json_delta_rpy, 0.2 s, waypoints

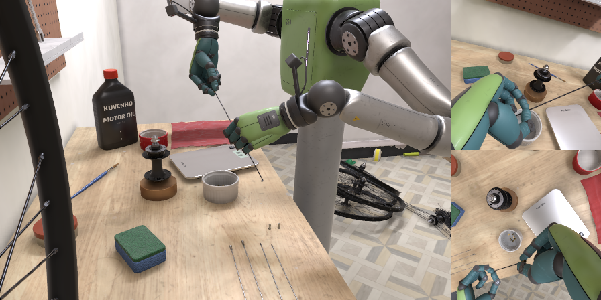R 438 163 243, -13 84 -53, 34 -46 -82, 0, tips 15 39 124, 16 55 126, 6 44 72, -10 41 63, -21 40 58. L 425 285 159, 11 -76 -64, -99 -13 -1, 0, tips 18 -39 106, 19 -51 108, 7 -44 68, -10 -42 60, -22 -40 54. Camera 742 1043 469, -33 -86 -38, -93 36 0

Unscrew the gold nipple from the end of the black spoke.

{"right": {"position": {"x": 0.0, "y": 0.0, "z": -0.1}, "rotation": {"roll": 0.4, "pitch": -5.6, "yaw": 3.5}, "thumb": {"thumb_x": 0.0, "thumb_y": -1.0, "thumb_z": 0.0}, "index": {"index_x": 0.0, "index_y": 1.0, "index_z": 0.0}, "middle": {"middle_x": -0.1, "middle_y": -0.1, "middle_z": 0.5}, "ring": {"ring_x": 0.0, "ring_y": 0.1, "ring_z": -0.2}, "little": {"little_x": 0.3, "little_y": 0.0, "little_z": 0.0}}, "left": {"position": {"x": 0.0, "y": -0.3, "z": -0.1}, "thumb": {"thumb_x": 0.9, "thumb_y": -2.2, "thumb_z": -1.1}, "index": {"index_x": 0.4, "index_y": 2.1, "index_z": -1.2}, "middle": {"middle_x": 0.0, "middle_y": -0.1, "middle_z": 0.2}, "ring": {"ring_x": -0.1, "ring_y": -0.1, "ring_z": 0.1}, "little": {"little_x": 0.4, "little_y": 0.0, "little_z": 0.0}}}
